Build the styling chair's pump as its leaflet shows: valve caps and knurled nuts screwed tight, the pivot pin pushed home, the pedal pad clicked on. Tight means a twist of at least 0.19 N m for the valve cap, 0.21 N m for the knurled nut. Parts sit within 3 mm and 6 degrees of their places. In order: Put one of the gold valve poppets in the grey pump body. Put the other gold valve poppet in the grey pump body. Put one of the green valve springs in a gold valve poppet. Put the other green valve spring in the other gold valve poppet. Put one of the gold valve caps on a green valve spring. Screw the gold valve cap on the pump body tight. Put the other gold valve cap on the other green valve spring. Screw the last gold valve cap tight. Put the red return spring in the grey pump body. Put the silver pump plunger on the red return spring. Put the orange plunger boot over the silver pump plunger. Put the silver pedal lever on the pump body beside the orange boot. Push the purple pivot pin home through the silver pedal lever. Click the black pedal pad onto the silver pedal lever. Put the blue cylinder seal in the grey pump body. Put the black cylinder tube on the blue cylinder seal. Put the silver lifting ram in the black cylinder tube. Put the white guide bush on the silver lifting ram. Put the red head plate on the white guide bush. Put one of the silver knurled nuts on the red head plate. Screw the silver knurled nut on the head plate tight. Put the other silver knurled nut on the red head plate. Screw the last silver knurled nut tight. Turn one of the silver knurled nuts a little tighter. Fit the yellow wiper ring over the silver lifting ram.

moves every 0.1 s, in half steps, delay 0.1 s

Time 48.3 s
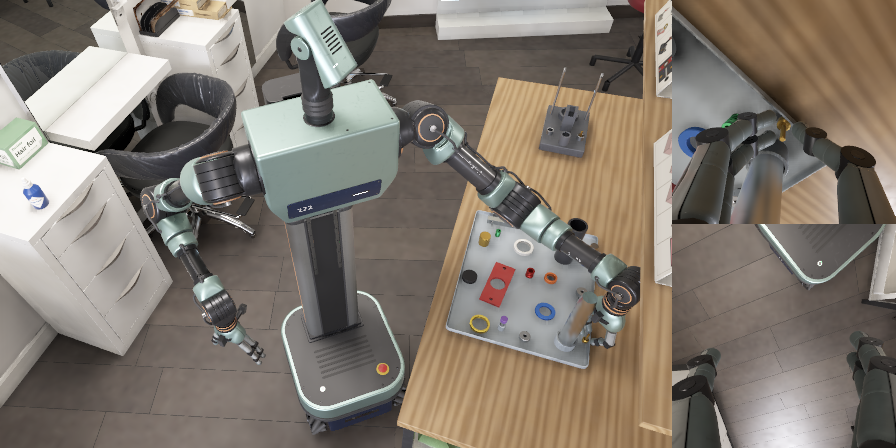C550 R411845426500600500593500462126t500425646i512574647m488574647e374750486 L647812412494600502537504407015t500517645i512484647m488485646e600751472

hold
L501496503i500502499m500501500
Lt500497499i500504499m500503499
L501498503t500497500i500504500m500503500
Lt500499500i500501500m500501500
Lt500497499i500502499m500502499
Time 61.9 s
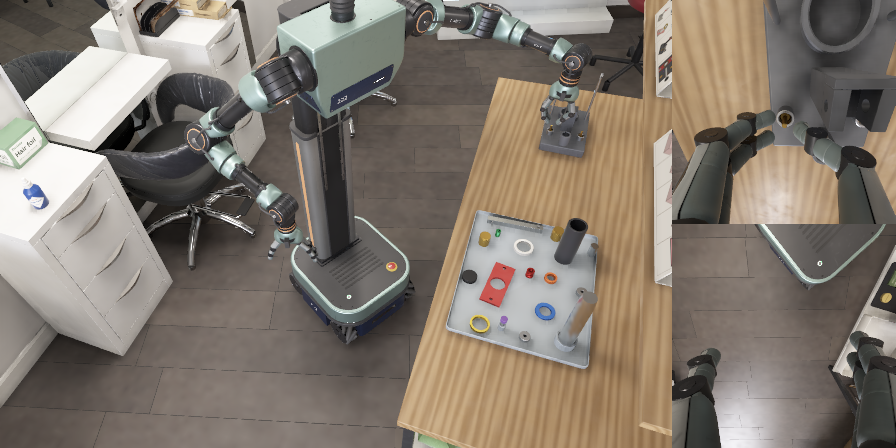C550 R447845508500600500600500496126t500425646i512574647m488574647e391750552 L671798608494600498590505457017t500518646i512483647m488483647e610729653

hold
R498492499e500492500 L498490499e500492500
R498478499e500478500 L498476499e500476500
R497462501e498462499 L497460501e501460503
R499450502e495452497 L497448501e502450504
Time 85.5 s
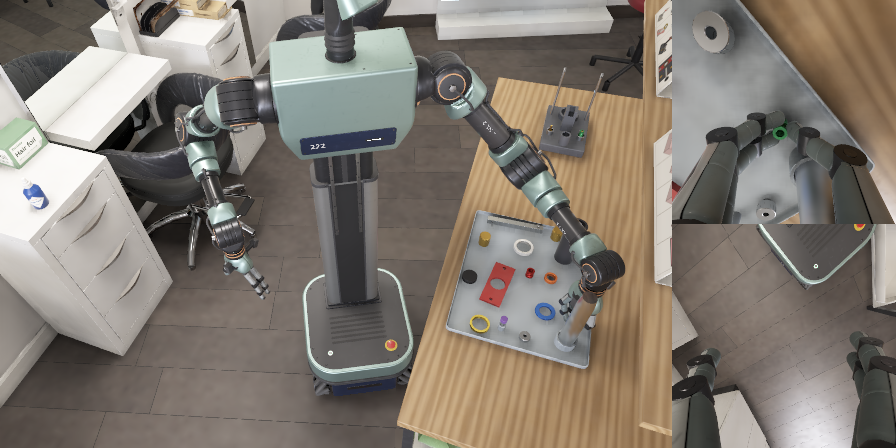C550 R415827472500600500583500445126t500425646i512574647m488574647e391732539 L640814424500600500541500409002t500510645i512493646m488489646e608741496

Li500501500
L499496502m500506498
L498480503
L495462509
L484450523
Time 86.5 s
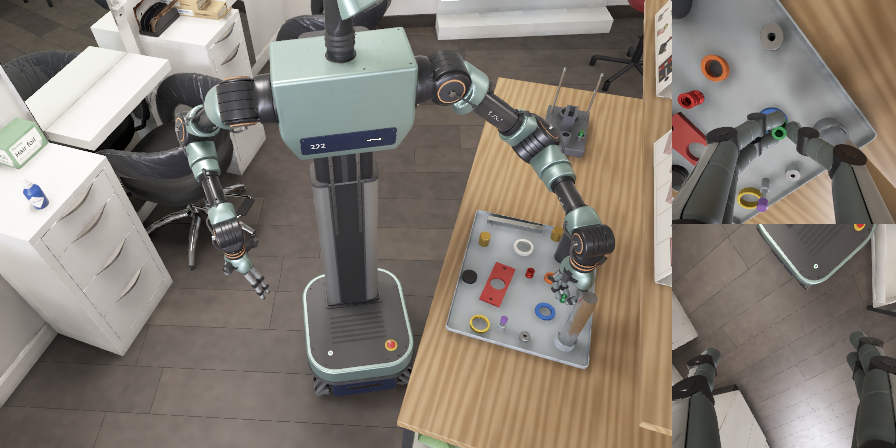C550 R415827472500600500583500445126t500425646i512574647m488574647e391732539 L632798434501600500540499409001t500509645i512493646m488488646e619731512

L431428511502536501500
L432434498502542501500m500508497
L448448491501536503500
L463462493501526503500
L480482498502514501500t500495498i500502499m500507497
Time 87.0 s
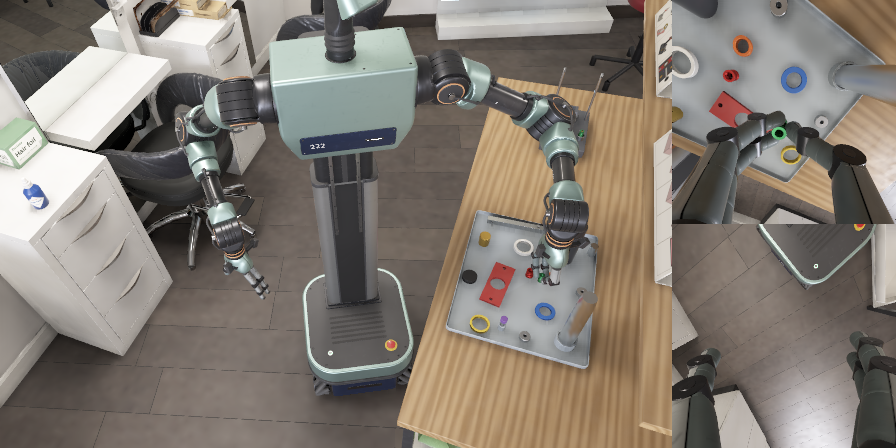C550 R415827472500600500583500445126t500425646i512574647m488574647e391732539 L615781437501600500511500401001t500509645i512493646m488489646e625721516

L493494500500504500500t500496499i500501500m500506498
hold
hold
hold
hold
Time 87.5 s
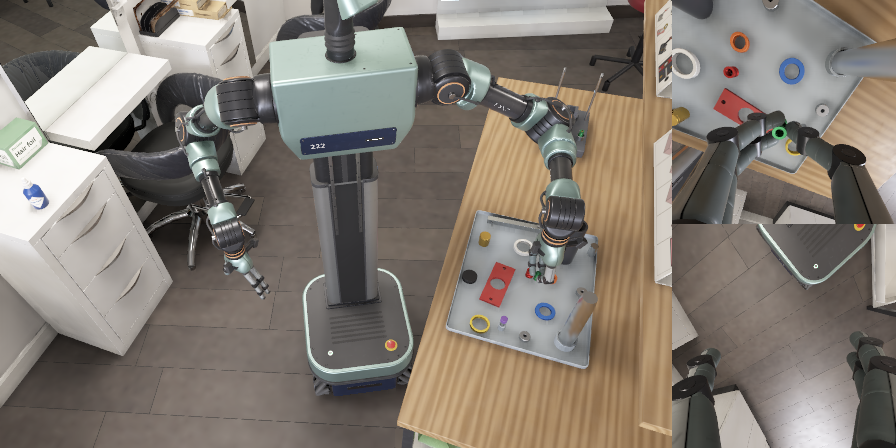C550 R415827472500600500583500445126t500425646i512574647m488574647e391732539 L613779437500600500506500400002t500510645i512493646m488488646e625722515

L498498499
hold
hold
hold
L499500502 B497501503
B489504513
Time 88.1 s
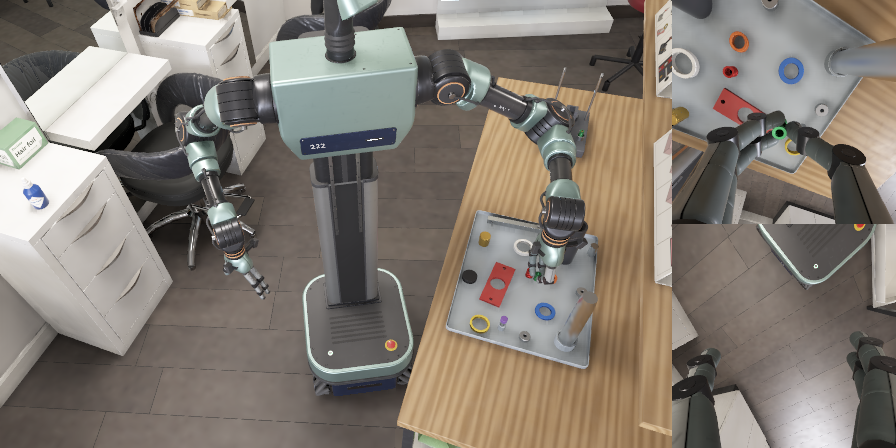C550 R415827472500600500583500445126t500425646i512574647m488574647e391732539 L613778436500600500506500400002t500510645i512493646m488488646e624723515

B478508526
B467511540
B456514551
B447516562
B443517567
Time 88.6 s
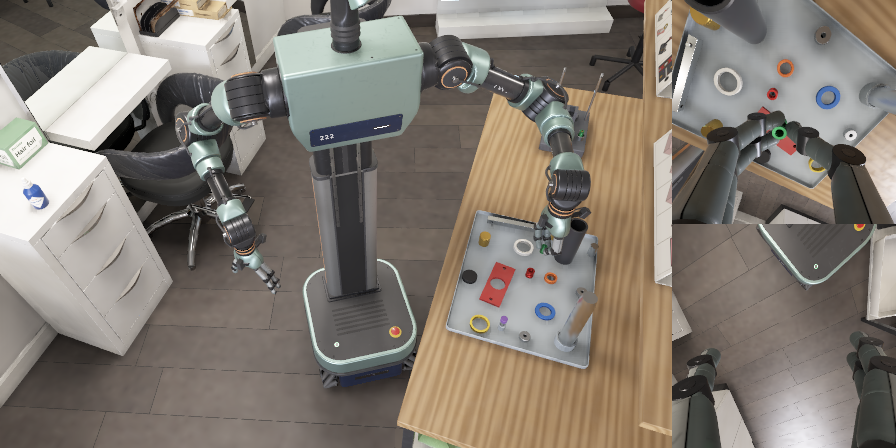C550 R423827477500600500589500455126t500425646i512574647m488574647e392732541 L624779464501600501517501401002t500510645i512493646m488488646e627722545

B439518572
B437519574
B440518571
B443516568
B449515561
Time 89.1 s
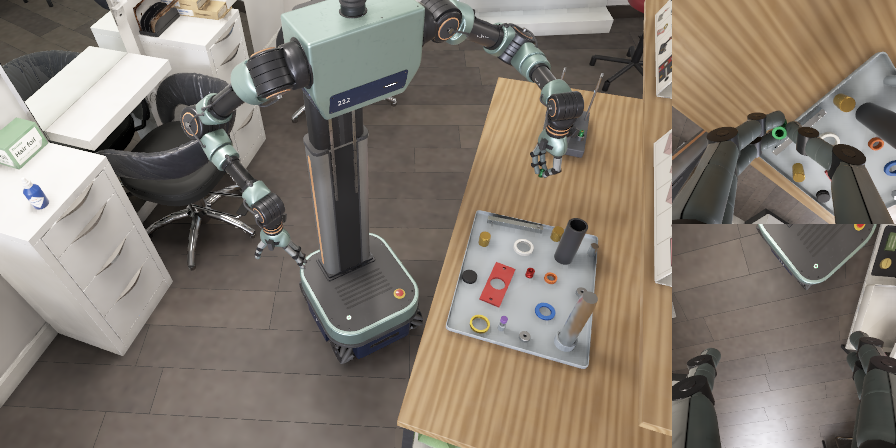C550 R441827494500600500598500479126t500425646i512574647m488574647e394732547 L639779534500600500542500409002t500510645i512493646m488488646e620723611

B458513550
B467511539
B480507524
B492503511
hold
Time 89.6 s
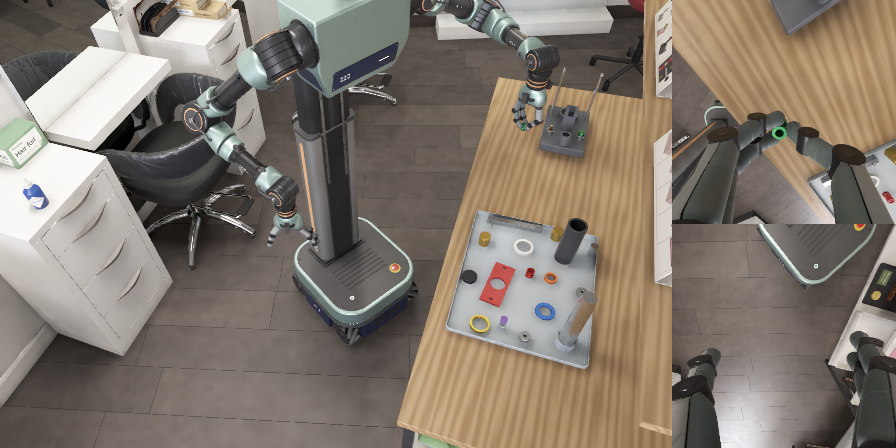C550 R449827508500600499600500496126t500425646i512574647m488574647e395732551 L637778581501600500557499418002t500510645i512493646m488488646e606723653

hold
hold
hold
hold
hold
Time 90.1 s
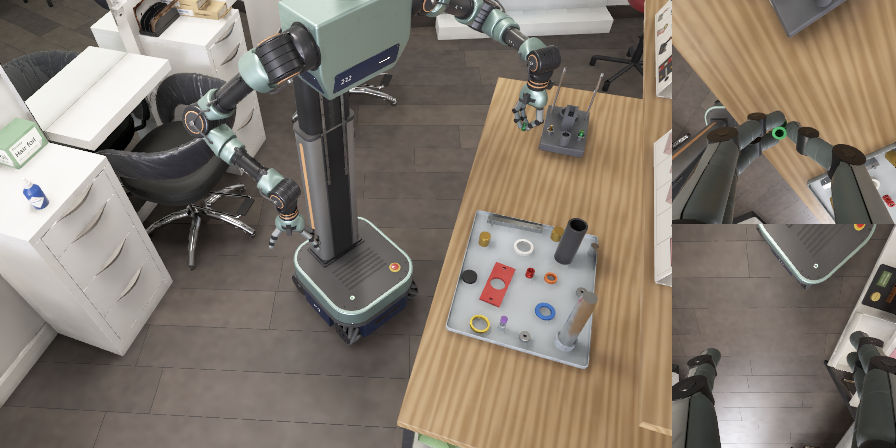C550 R450827506500600500600500497126t500425646i512574647m488574647e395732550 L638779580500600501557500418002t500510645i512493646m488488646e606723653

Lt500495498i500501500m500507497
hold
hold
L511504509503494499500
L527512522503486499500
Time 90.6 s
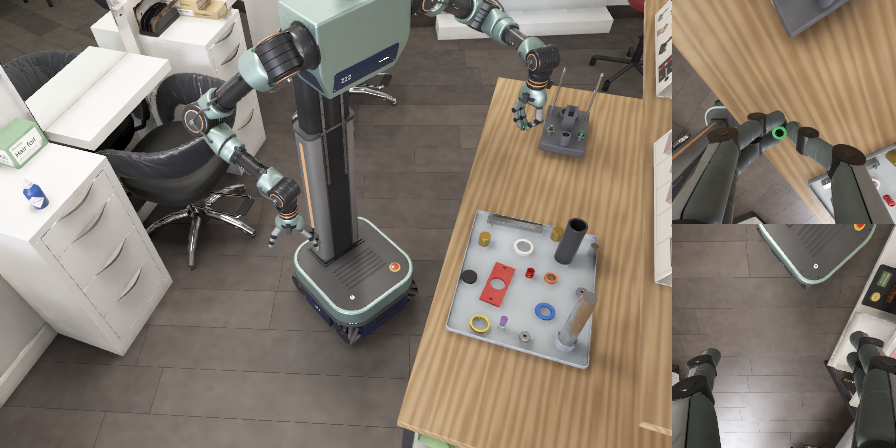C550 R450827507500600500600500497126t500425646i512574647m488574647e395732551 L638779581500600500557500418002t500510645i512493647m488489646e606723653

L543520534505478499500
L556526543508470498500
L564530548509466496500
L565532547509466496500
L564530546509466496500
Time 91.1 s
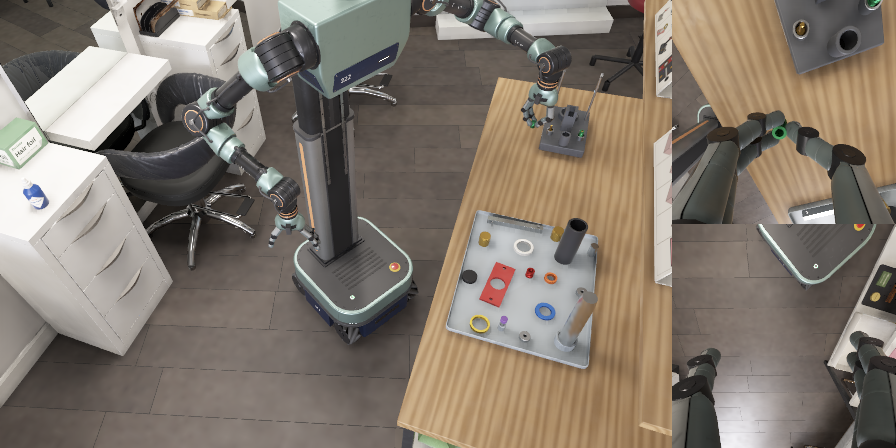C550 R450827507500600500600500497126t500425646i512574647m488574647e395732551 L650785590501600507574504433002t500510645i512493647m488489646e607722653

L564532548511466497500t500494497m500508497
L563530547510468499500t500493497i500502499
L559526543508470498500i500503499m500509497
L547520534506476497500t500493497
L530514524505484496500
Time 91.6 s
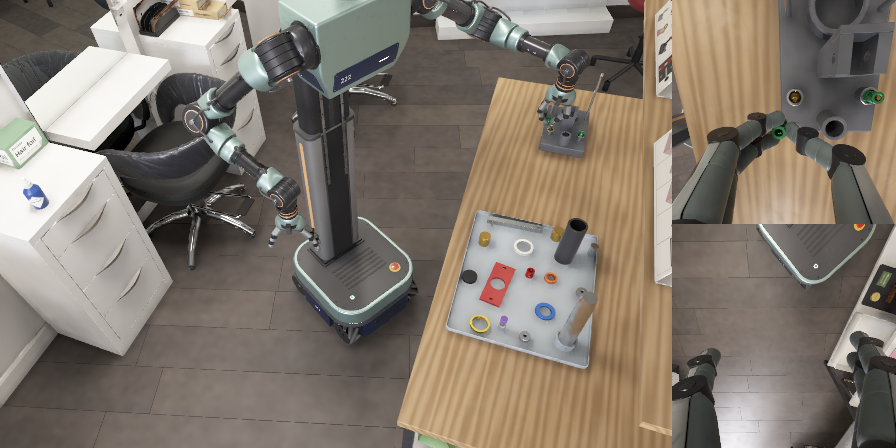C550 R450827507500600500600500497126t500425646i512574647m488574647e395732551 L667794603498599515591508459001t500509645i512493647m488489646e607728645

L515506513504492498500t500495497i500501499m500506497
Lt500496498i500500499m500505498
hold
Lm500506497
L498500499i500501500
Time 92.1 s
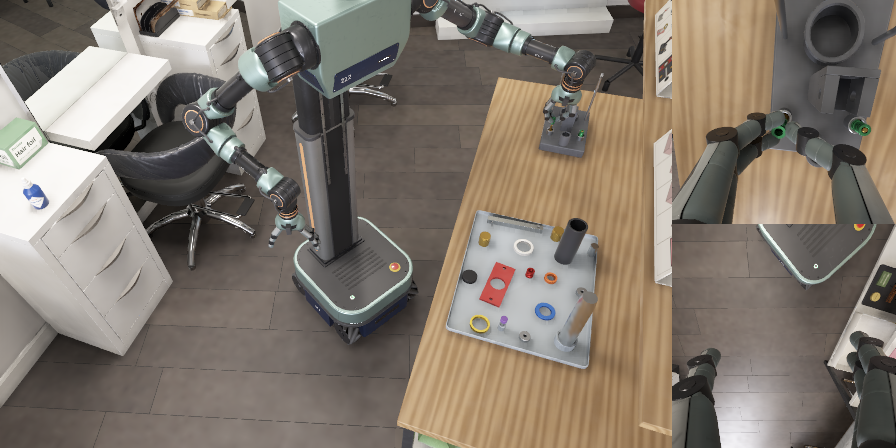C550 R450827507500600500600500497126t500425646i512574647m488574647e395732551 L672796606498598517594508466001t500509645i512492646m488489646e608729641

L500504500501500503500
L500506500501500505500
L500508500
L500510500
L497510501
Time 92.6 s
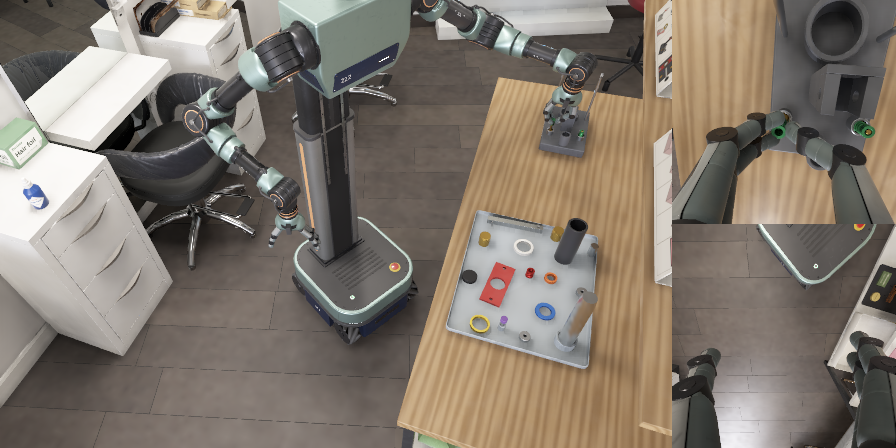C550 R450827507500600500600500497126t500425646i512574647m488574647e395732551 L672797606496598518594510466001t500509645i512492646m488489645e608731639

L497508501500500500500
L499510502
L499510502
L498508499
L497508501
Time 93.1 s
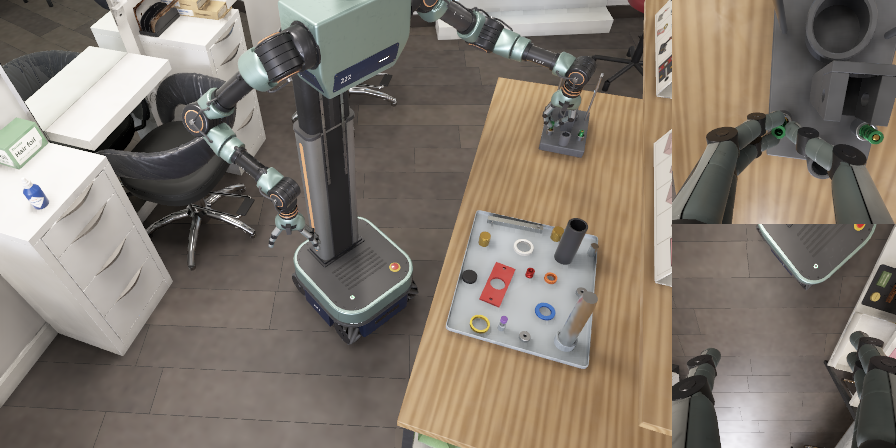C550 R450827507500600500600500497126t500425646i512574647m488574647e395732551 L672801606495598518594511466001t500509645i512492646m488489645e608732637

L497510501
L499510502
L500508500
Lm500506498
hold
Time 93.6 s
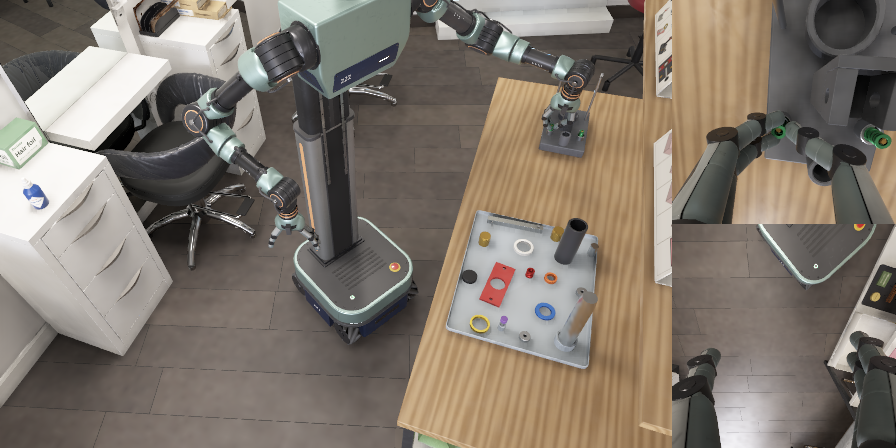C550 R450827507500600500600500497126t500425646i512574647m488574647e395732551 L672803606495598518594511466001t500509645i512493646m488489645e607733636

hold
L497500501500498500500t500497499
Lt500498499m500503499
Lt500501500i500499500m500499500
L499496502t500502500i500498500m500498500
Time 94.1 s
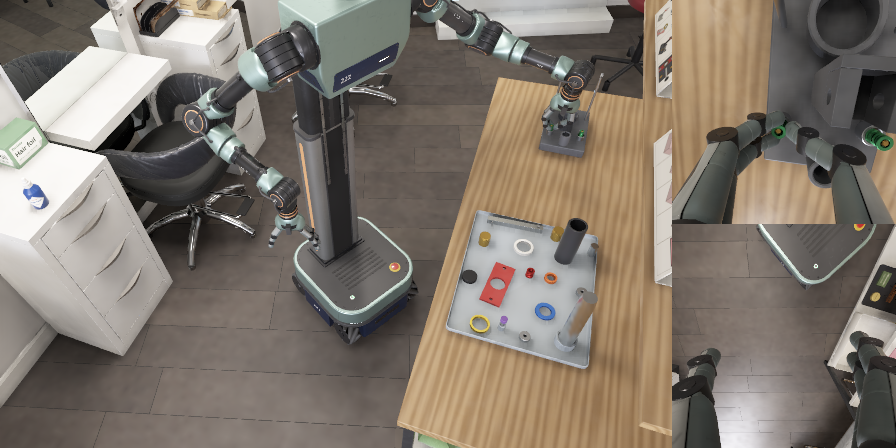C550 R450827507500600500600500497126t500425646i512574647m488574647e395732551 L672804606495598518594511467001t500509645i512493646m488489645e607733635

L499480502500502500500t500503500i500496500m500497500
L498460499t500504500i500495500m500496500
L497452485497500498500
L495456469494498499500t500504500i500495500m500496500
L494466462491500500500t500512500i500486500m500488500
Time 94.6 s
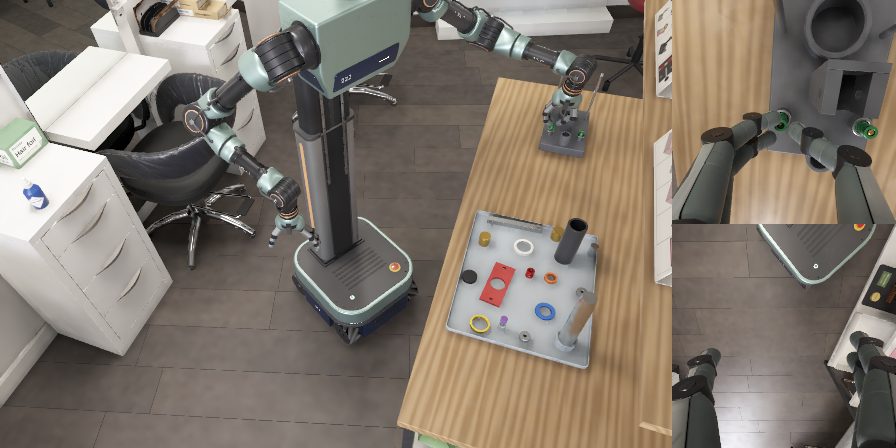C550 R450827507500600500600500497126t500425646i512574647m488574647e395732551 L672797605496598517594510466010t500514645i512488646m488484646e608731638

L495476460492500498500t500513501i500486501m500489501
L496486475m500492501
Li500495500
Lt500502500
L499498502
